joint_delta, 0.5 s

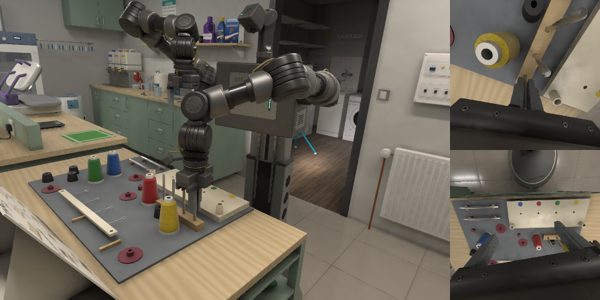R joints 131 30 -93 138 -73 36 -157, 347 -172 301, 0 0 -100, 0 100 0, 110. L joints 101 2 -119 75 -65 17 -107, 581 65 71, 0 0 -100, -100 2 0, 7. Torso joints 777. Base. Camera 1160 506 476, -82 -49 -30, -53 85 4

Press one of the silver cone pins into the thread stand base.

R500500500499500500499500 L545512525534471523521493 B500500500
